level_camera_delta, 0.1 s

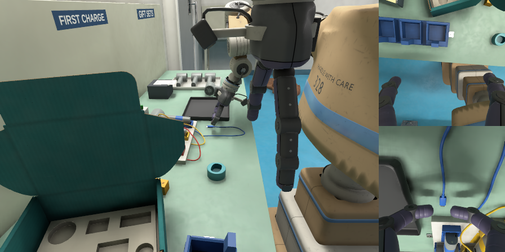R 71 395 775, -40 92 7, -17 0 -99, 23, tips 0 -20 130, 0 20 131. L 88 146 239, 0 100 0, 4 0 100, 126, tips 0 75 146, 0 -74 147. Base. Camera 419, -2 47 88, 100 5 0

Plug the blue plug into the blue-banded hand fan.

R500500501500500500499t500500500i500501500 L500500500 B500500500
